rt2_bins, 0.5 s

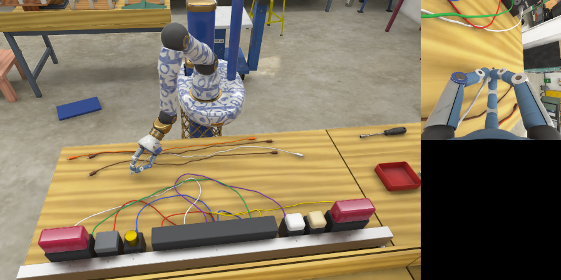R 461 -332 55, 59 -59 -55, -42 -81 42, 5, tips 0 -11 146, 5 3 144, -10 10 146. Base. Camera 1208 -140 962, -69 10 -72, 12 99 2

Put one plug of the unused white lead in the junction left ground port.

0 189 188 136 123 123 200 255 128 133 125 123 125 124 133 125 124 128 128 128
